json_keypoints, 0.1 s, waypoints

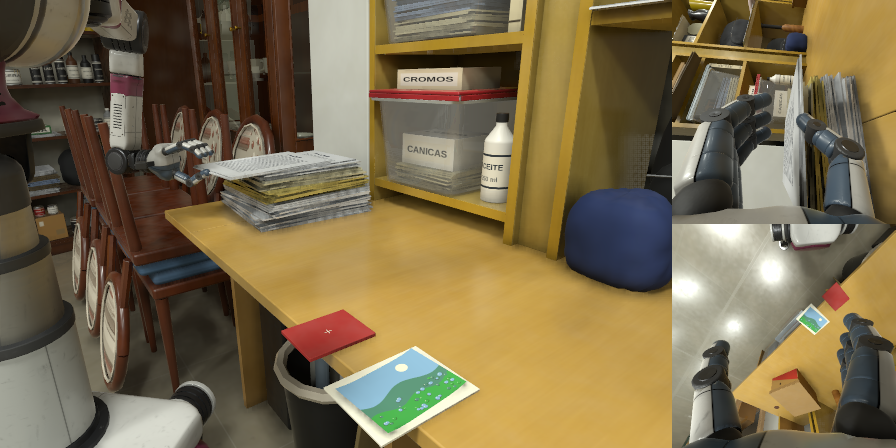R 452 -188 465, 0 0 -100, 0 100 0, 126, tips 0 -75 145, 23 74 147, 0 74 147, -23 74 147. L 99 529 159, 99 -10 0, 0 0 -100, 28, tips 0 24 145, 23 -22 147, 0 -22 146, -23 -22 147. Camera 631 -498 362, -18 93 -32, 98 18 -2
{"right": {"points": [452.2, -188.0, 585.4, 452.2, -261.0, 465.3, 452.4, -114.9, 465.5], "thumb": [0.0, -75.3, 145.1], "index": [23.0, 73.7, 146.7], "middle": [0.0, 73.6, 146.7], "ring": [-23.0, 73.6, 146.7]}, "left": {"points": [-20.3, 541.0, 158.8, 99.1, 528.5, 135.0, 99.0, 528.6, 183.1], "thumb": [0.0, 23.7, 144.8], "index": [23.0, -22.2, 146.8], "middle": [0.0, -22.1, 146.3], "ring": [-23.0, -22.2, 146.9]}}

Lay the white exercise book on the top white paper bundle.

{"right": {"points": [452.4, -187.4, 583.6, 452.4, -260.4, 463.5, 452.6, -114.3, 463.6]}, "left": {"points": [15.5, 568.4, 157.3, 135.1, 555.5, 135.1, 134.4, 555.7, 183.0], "thumb": [0.0, 22.3, 144.7], "index": [23.0, -22.5, 146.4], "middle": [0.0, -22.9, 146.4], "ring": [-23.0, -22.1, 146.5]}}
